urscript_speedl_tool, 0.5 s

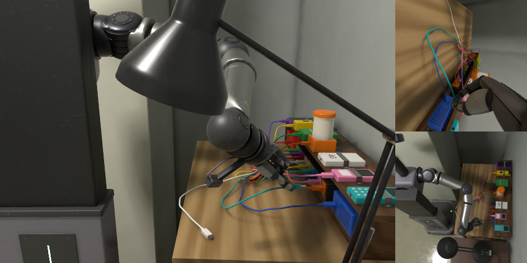R 175 280 592, 67 73 -10, 18 -2 98, 0, tips 12 32 105, 14 49 106, 6 37 55, -8 34 50. Base. Camera 392, 0 28 96, 100 1 0

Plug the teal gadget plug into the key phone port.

speedl(in_tool([-0.071, -0.016, 0.078, -0.07, 0.14, -0.14]), a=5)
rq_move(255)
set_thumb([0.002, 0.015, -0.008])
set_index([0.002, -0.015, -0.008])
set_middle([0.000, 0.002, -0.003])
set_ring([0.000, 0.002, -0.003])
set_base([0.000, 0.000, 0.000])
